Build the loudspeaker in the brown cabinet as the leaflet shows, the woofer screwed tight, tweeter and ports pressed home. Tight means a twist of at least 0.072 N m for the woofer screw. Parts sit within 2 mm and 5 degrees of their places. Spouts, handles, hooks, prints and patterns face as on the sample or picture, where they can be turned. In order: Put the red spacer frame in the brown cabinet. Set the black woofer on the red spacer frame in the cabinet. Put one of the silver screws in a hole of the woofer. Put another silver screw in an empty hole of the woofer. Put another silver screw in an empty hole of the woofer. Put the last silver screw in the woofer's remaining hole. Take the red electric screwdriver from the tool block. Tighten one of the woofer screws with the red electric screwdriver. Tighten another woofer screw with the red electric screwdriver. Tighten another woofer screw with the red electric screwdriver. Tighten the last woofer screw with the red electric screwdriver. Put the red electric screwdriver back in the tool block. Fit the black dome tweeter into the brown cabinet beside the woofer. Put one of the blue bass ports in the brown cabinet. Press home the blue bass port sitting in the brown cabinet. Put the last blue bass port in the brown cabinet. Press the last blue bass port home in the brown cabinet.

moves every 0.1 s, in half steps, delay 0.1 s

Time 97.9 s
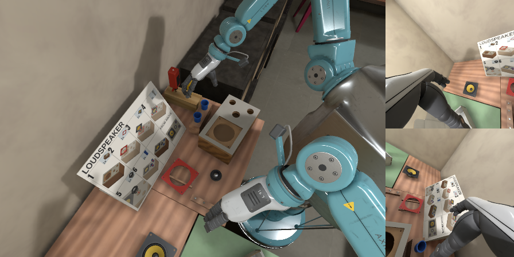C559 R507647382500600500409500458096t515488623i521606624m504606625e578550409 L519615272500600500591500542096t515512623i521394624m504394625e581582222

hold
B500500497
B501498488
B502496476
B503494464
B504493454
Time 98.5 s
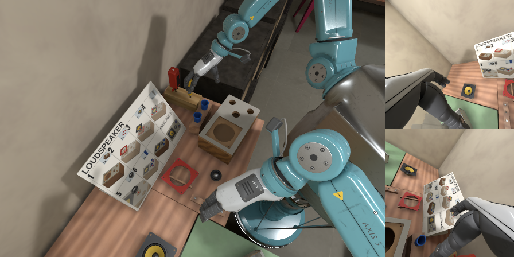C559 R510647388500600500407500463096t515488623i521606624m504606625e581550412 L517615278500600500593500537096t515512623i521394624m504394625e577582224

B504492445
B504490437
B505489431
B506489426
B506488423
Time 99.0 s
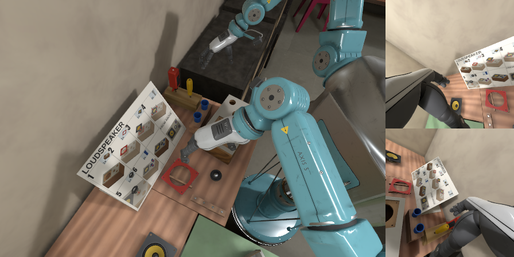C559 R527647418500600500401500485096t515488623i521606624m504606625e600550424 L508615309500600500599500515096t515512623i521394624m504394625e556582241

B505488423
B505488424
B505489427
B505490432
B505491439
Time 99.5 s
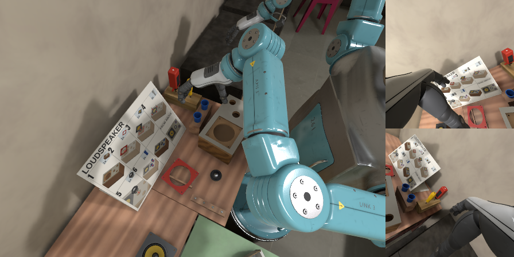C559 R556647448500600500401500514096t515488623i521606624m504606625e628550433 L507615349500600500599500486096t515512623i521394624m504394625e534582270

B504492447
B503493456
B503495467
B502497479
B501498490
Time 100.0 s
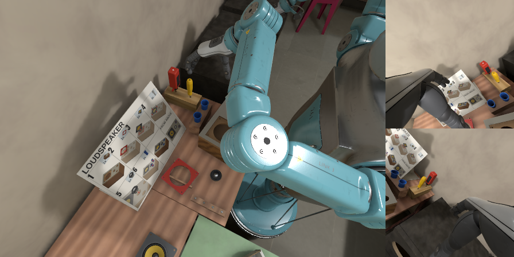C559 R577647462500600500405500530096t515488623i521606624m504606625e648550434 L512615372500600500595500470096t515512623i521394624m504394625e524582292

hold
hold
Rt500501501i500499501m500498500 L498508495500498500500t500499500i500501500m500502500
Rt500507501i500493501m500493500 L492518488500494500500t500493501i500507501m500507500
Rt500511501i500488501m500488500 L488536477500486500500t500488501i500512501m500512500
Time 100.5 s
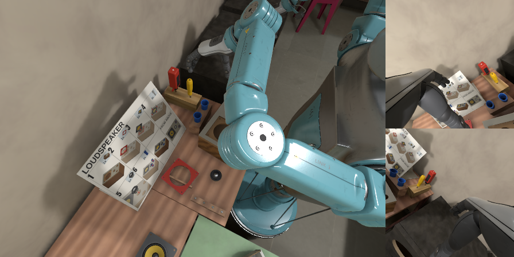C559 R578647462500600500405500531096t515489623i521604625m504605625e649550434 L512617373500600500595500470096t515511623i521396625m504395625e523582294

Rt500515501i500486501m500488500 L484552468500482500500t500485501i500514501m500512500
Rt500513500i500488500m500488500 L477570458500476500500t500487500i500512500m500512500
Rt500511500i500490500m500488500 L474582450500470500500t500488500i500511500m500512500
Rt500505500i500497500m500497500 L471590445500468500500t500487500i500511500m500512500
Rt501519498i500489499m500493499 L471590445500468500500t500487500i500511500m500512500e486544469
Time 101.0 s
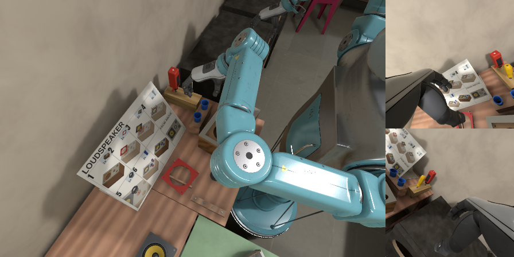C559 R578647462500600500405500531063t515508624i521585626m504586625e649550434 L507633363500600500599500490061t515491624i521416626m504414625e520590289

Rt500502500i500498500m500497500 L471590445500468500500t500489500i500512500m500512500e490538472
Rt500512499i500492499m500493499 L471590445500468500500t500491500i500511500m500512500
Rt499493500i500503500m500500501 L470590443500468500500t500498500i500506500m500505500
Rt500494500m500501500 L471590445500470500500t500498500i500503500m500504500
L469590446500470500500t500501500i500502500m500501500
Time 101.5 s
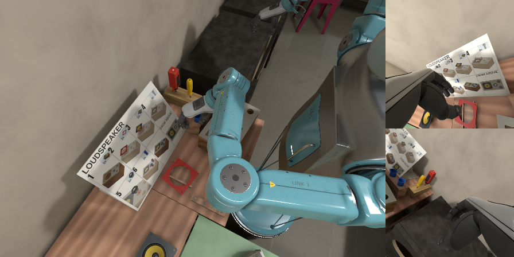C559 R578647462500600500405500531050t515516624i521580625m504582625e649550434 L499656348500600501598500518033t515478625i521431626m504430625e517602281

L469590446500468500500t500492498i500507498m500504499
L471590445498468501500t500498500i500501500m500501500e502544479
L471590445498468501500t500494499i500503499m500502499e503542483
L471590445500468500500t500501501i500497501m500499501e505544482
L470590443500468500500m500499500
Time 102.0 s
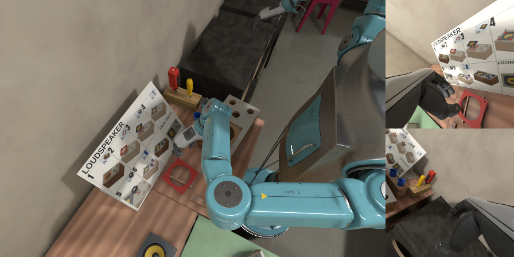C559 R578647462500600500405500531057t515511624i521582625m504583625e649550434 L491680334500600500589500545024t515473624i521435625m504433625e517615275

L470588443500468500500
L471590445500468500500
L472588447500470500500
L472586447501470502500e511540500
L474576452501474502500
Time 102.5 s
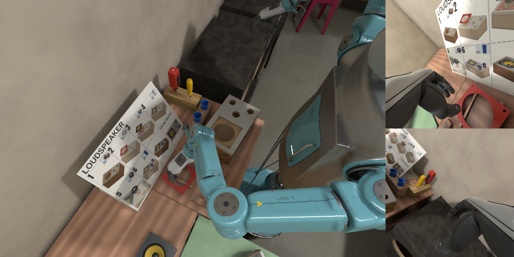C559 R578647462500600500405500531057t515511624i521582625m504583625e649550434 L484703320501600500573500568028t515475625i521432626m504431625e519628271

L480562461500478500500
L487542475500484500500
L492526486500490500500
L497512493
hold
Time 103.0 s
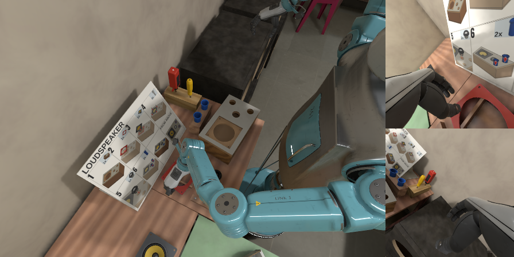C559 R578647462500600500405500531057t515511624i521582625m504583625e649550434 L480716312501600500561500579028t515475625i521432626m504431625e522635272

hold
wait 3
L499500503
hold
L499500503
hold
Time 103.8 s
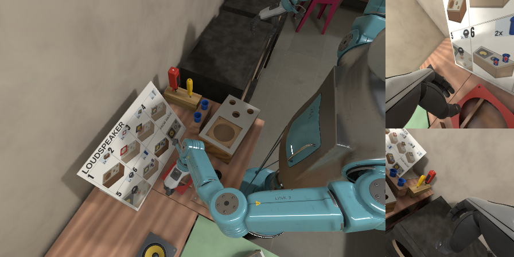C559 R578647462500600500405500531057t515511624i521582625m504583625e649550434 L480716312500600500561500579028t515475625i521432626m504431625e522635273

hold
L497508499
L497520499
L497534499
L498542501499502503500
L498538501
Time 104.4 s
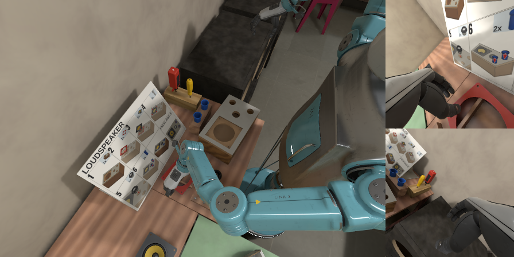C559 R578647462500600500405500531057t515511624i521582625m504583625e649550434 L479720312500600500561500579028t515475625i521432626m504431625e523637274

L500528500
L500514500
hold
hold
Lt500496500i500504500m500502500
Lt500494500i500506500m500504500
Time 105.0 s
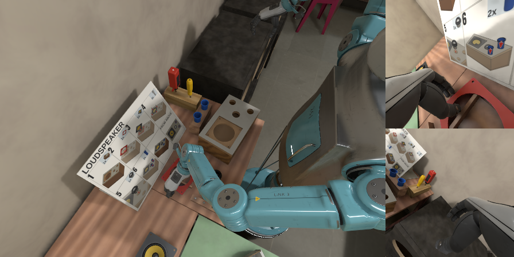C559 R578647462500600500405500531057t515511624i521582625m504583625e649550434 L479726312499600500562501578028t515475625i521432626m504431625e524641277

Lt500494500i500506500
Lt500495500i500506500m500504501
Lt500495500i500506500m500504501
Lt500495500i500506500m500505500
Lt500499499i500502499m500506499
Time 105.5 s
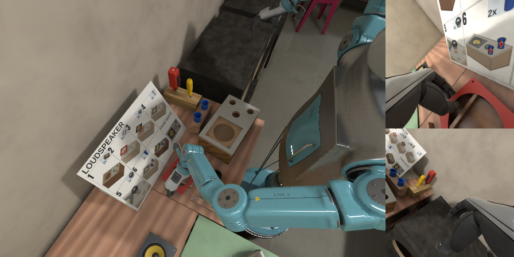C559 R578647462500600500405500531057t515511624i521582625m504583625e649550434 L479726312499600500562501578014t516467625i521440626m504437626e524641276

Li500501499m500506499
Lm500505500
Lt500494499i500504499m500500499
Lt501486496i499509497m500501498
Lt501480494i499512496m500503498
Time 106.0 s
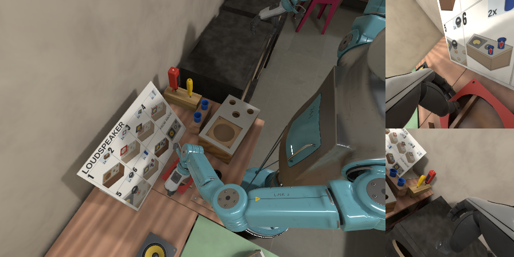C559 R578647462500600500405500531057t515511624i521582625m504583625e649550434 L479726312499600500562501578011t515468624i521442625m504442626e524641276

Lt501481494i499513496m500505498
Lt502482494m500506498
Li499513495
Lt502488496i500509496m500504498
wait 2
L500490500
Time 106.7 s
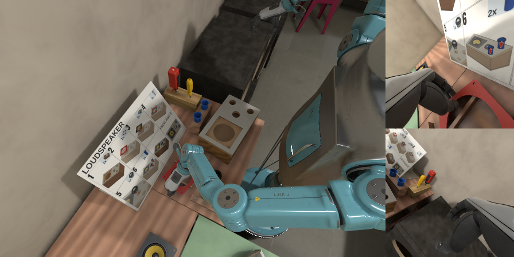C559 R578647462500600500405500531057t515511624i521582625m504583625e649550434 L479726312499600500562501578008t515466624i521443625m504441625e524641276

L501476502
L506456508500506500500e485470487
L513438520500514500500
L524420533498524501500
L534412546496534500500t502484495i499509497
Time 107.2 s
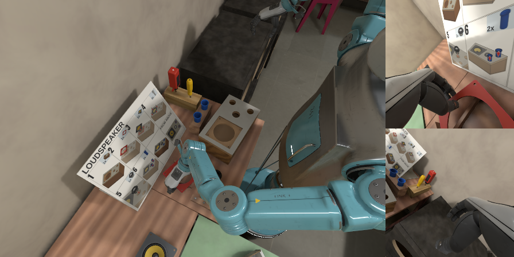C559 R578647462500600500405500531057t515511624i521582625m504583625e649550434 L480717314499600500566501575009t515466624i522444625m504442625e522636274

L539408553495538502500t502483494i499510496m501504498
L539412553496538502500t502481493i498512495m501505498e486450502
L533426544498532501500e487456506
L524444535498526501500e492466506
L518466525498518501500
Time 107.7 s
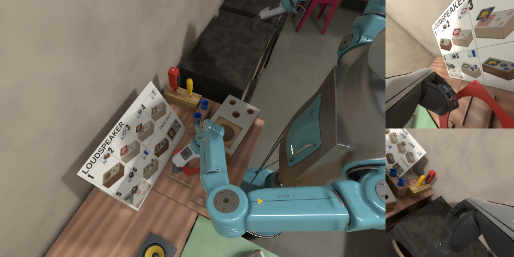C559 R578647462500600500405500531057t515511624i521582625m504583625e649550434 L489695326496600497585505552008t515466624i520444625m505442624e518624272

L513480518498512501500
L516490521499514498500
L519492529500520500500
L526496539500528500500
L533498544498534501500
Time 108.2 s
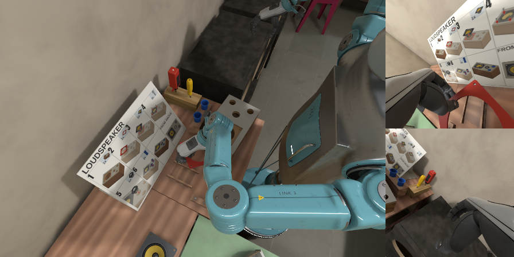C559 R578647462500600500405500531057t515511624i521582625m504583625e649550434 L494690333495600497593506538008t515466624i520444625m505442624e518621274

L538500551499538503500e500494524
L540500555499538503500e500492529
L540498555501540502500e501494528
L540498555500540500500e502496525
L540498555501540502500e502496525
